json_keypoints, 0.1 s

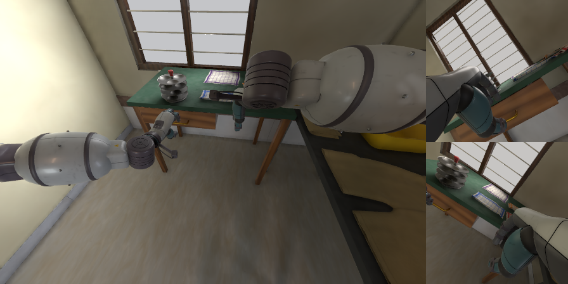R 679 -31 919, 13 3 -99, 99 0 13, 33, tips 21 31 153, 30 84 155, 6 84 155. L 759 251 803, 69 -1 -72, -72 1 -69, 44, tips 21 -26 153, 30 -90 155, 6 -91 155. Base. Head 7 46. Camera 256 10 1238, 69 8 -72, 12 -99 0
{"right": {"points": [663.2, -34.0, 1037.8, 653.2, -30.8, 915.4, 705.2, -30.6, 922.4], "thumb": [21.3, 31.2, 153.0], "index": [30.0, 83.9, 154.8], "middle": [5.6, 84.4, 154.7]}, "left": {"points": [676.4, 252.4, 890.0, 736.2, 251.0, 781.1, 782.8, 250.6, 825.7], "thumb": [21.3, -25.6, 153.3], "index": [30.1, -90.1, 154.5], "middle": [5.9, -90.9, 154.6]}, "base": [0.0, 0.0, 0.000], "head": [0.119, 0.800]}

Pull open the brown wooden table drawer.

{"right": {"points": [663.3, -33.9, 1037.6, 653.2, -30.7, 915.2, 705.4, -30.6, 922.2], "thumb": [21.2, 30.4, 153.6], "middle": [5.6, 84.5, 154.7]}, "left": {"points": [685.1, 267.7, 853.0, 760.2, 266.3, 754.1, 799.6, 266.0, 804.8], "thumb": [21.5, -25.2, 153.3], "middle": [6.0, -90.5, 154.6]}}
